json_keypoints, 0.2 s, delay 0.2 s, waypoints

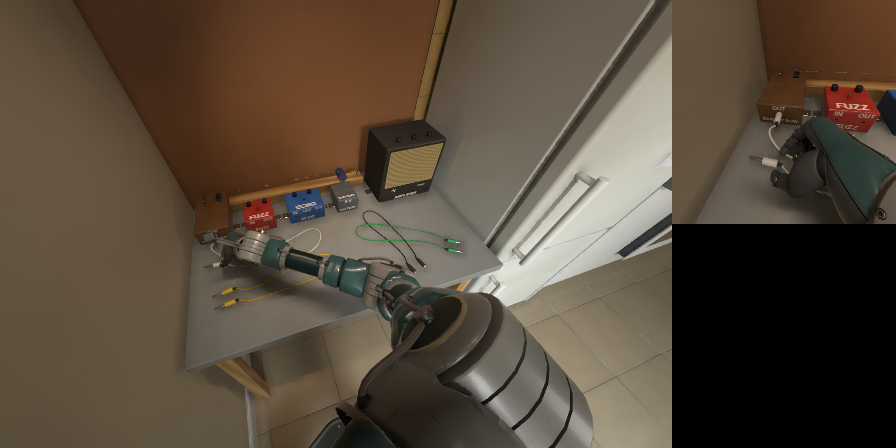R 663 -145 47, 34 51 -79, 82 -57 -2, 13, tips 15 27 124, 15 66 125, 6 44 74, -10 41 66, -21 39 59. Base. Head -46 47. Camera 109 -61 684, 47 -49 -74, -72 -69 0
{"arm": {"points": [622.1, -206.0, 142.2, 649.0, -135.4, 47.5, 676.2, -154.4, 47.0], "thumb": [14.9, 26.8, 124.4], "index": [15.4, 66.3, 125.4], "middle": [5.9, 43.7, 74.3], "ring": [-9.8, 40.6, 65.6], "little": [-21.4, 39.3, 59.2]}, "base": [0.0, 0.0, 0.000], "head": [-0.804, 0.824]}

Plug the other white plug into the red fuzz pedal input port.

{"arm": {"points": [636.4, -199.3, 129.7, 663.1, -128.6, 35.0, 690.7, -147.9, 34.4], "thumb": [14.8, 26.8, 124.4], "index": [15.3, 65.8, 125.9], "middle": [5.8, 43.6, 74.2], "ring": [-9.8, 40.5, 65.2], "little": [-20.8, 39.3, 58.8]}, "base": [-0.1, 0.1, -0.001]}
